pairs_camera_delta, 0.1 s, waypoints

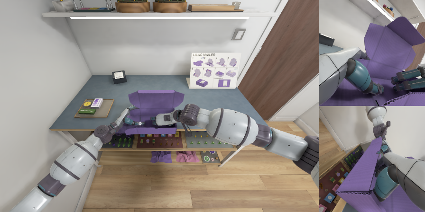R 17 101 757, -8 17 98, -100 0 -8, 62, tips 19 14 153, 28 97 154, 6 96 155. L -122 70 779, 89 10 44, 6 94 -34, 87, tips 33 -9 155, 30 -116 155, 6 -116 155. Base. Head 0 45. Camera 1448, 0 -71 -70

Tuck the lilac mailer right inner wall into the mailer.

R: position x=+2 y=+14 z=+17 rotation rx=-0.6 ry=+0.9 rz=-0.7 grip=-3 thumb thumb_x=+4 thumb_y=+3 thumb_z=+0 index index_x=+2 index_y=+0 index_z=+1 middle middle_x=+0 middle_y=+0 middle_z=+0 | L: position x=-2 y=+7 z=+6 rotation rx=+0.9 ry=-0.3 rz=+1.0 grip=+8 thumb thumb_x=-11 thumb_y=+9 thumb_z=-1 index index_x=+0 index_y=+2 index_z=+0 middle middle_x=+0 middle_y=+2 middle_z=+0 | base forward=+0 left=+0 turn_left=+0.0 | head pan=-0.9 tilt=+0.1
